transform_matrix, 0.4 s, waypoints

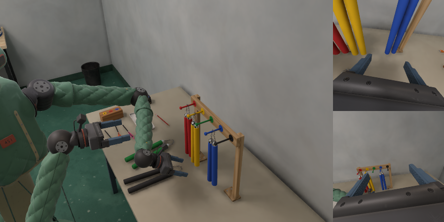R 757 39 603, 65 76 -7, 76 -64 13, 110. L 824 356 169, 70 54 -47, 62 -79 0, 90. Camera 1360 -663 1288, -42 71 -56, 88 48 -6
right matrix: -0.050 0.761 0.647 0.757 0.138 -0.636 0.759 0.039 0.989 0.127 -0.073 0.603; gripper: 0.110
left matrix: 0.365 0.616 0.698 0.824 0.290 -0.787 0.544 0.356 0.885 0.003 -0.466 0.169; gripper: 0.090

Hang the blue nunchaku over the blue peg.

done
